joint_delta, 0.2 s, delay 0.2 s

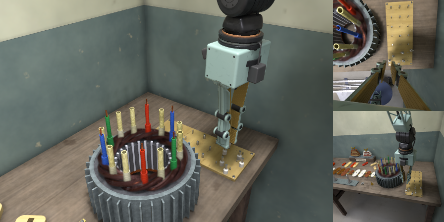R joints 18 39 113 1 28 -9, 703 -218 134, 0 1 -100, -18 -98 -1, 19. Torso joints 166. Camera 467 335 565, 52 -67 -52, -79 -61 -1

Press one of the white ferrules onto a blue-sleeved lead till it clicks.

R501547514488435504500
